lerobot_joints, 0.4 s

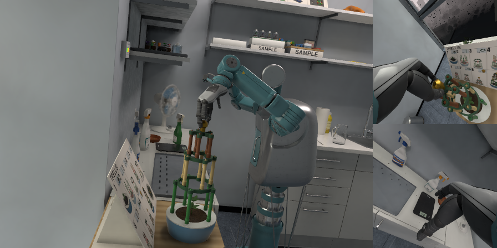R joints 86 66 -36 131 81 -107 55, 410 -290 347, 0 0 -100, 100 0 0, 96, tips 15 -12 123, 21 106 124, 4 106 125. L joints 155 76 -116 82 64 -103 56, 435 622 407, 0 0 -100, -43 -90 0, 13, tips 16 -27 124, 15 -66 125, 7 -44 71. Torso joints 282. Base. Camera 431 1641 607, 6 -98 -20, -99 -8 12
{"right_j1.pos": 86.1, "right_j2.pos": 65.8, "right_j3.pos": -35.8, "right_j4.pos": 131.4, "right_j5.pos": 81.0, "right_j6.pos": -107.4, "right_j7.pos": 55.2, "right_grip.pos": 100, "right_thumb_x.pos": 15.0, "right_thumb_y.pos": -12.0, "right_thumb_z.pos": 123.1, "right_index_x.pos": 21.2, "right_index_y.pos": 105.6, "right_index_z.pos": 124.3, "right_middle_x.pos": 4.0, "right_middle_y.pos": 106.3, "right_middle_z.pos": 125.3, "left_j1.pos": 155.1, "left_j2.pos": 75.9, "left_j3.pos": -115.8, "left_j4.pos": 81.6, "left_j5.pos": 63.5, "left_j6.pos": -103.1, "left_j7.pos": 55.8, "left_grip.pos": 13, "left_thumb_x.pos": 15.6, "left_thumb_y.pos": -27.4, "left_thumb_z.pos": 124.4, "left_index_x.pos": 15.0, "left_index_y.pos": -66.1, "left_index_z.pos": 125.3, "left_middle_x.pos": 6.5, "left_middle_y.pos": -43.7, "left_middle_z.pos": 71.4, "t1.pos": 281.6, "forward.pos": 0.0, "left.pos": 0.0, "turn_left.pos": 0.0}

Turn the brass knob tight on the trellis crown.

{"right_j1.pos": 86.1, "right_j2.pos": 65.8, "right_j3.pos": -35.8, "right_j4.pos": 131.4, "right_j5.pos": 80.9, "right_j6.pos": -107.3, "right_j7.pos": 55.2, "right_grip.pos": 100, "right_thumb_x.pos": 15.0, "right_thumb_y.pos": -12.0, "right_thumb_z.pos": 123.1, "right_index_x.pos": 21.2, "right_index_y.pos": 105.6, "right_index_z.pos": 124.3, "right_middle_x.pos": 4.0, "right_middle_y.pos": 106.3, "right_middle_z.pos": 125.3, "left_j1.pos": 154.0, "left_j2.pos": 81.8, "left_j3.pos": -107.5, "left_j4.pos": 72.8, "left_j5.pos": 83.0, "left_j6.pos": -91.1, "left_j7.pos": 3.1, "left_grip.pos": 0, "left_thumb_x.pos": 16.6, "left_thumb_y.pos": -46.3, "left_thumb_z.pos": 118.4, "left_index_x.pos": 18.4, "left_index_y.pos": -47.3, "left_index_z.pos": 119.4, "left_middle_x.pos": 6.6, "left_middle_y.pos": -43.7, "left_middle_z.pos": 67.1, "t1.pos": 281.6, "forward.pos": 0.0, "left.pos": 0.0, "turn_left.pos": 0.0}
